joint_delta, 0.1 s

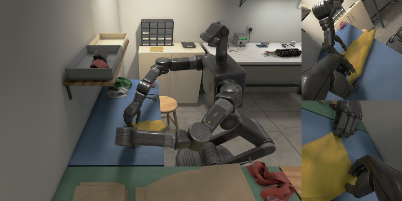R joints 98 -2 -92 68 72 -52 28, 572 178 816, 1 1 -100, 66 75 1, 26, tips 15 27 124, 21 68 125, 4 67 125, -12 68 121, -28 70 109. L joints 84 50 -61 53 118 -97 -88, 558 354 831, -2 -15 -99, 7 99 -15, 30, tips 15 -24 124, 21 -70 125, 4 -70 125, -12 -70 122, -28 -72 109. Torso joints 171. Base. Camera 480 1033 1538, -1 -84 -55, -100 1 0

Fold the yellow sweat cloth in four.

R499500499501499501501501t500500500i500500500m500500500r499500500l500500500 L509553492579527540567505t500503500i500498500m500498500r500498500l500498500 B500500500
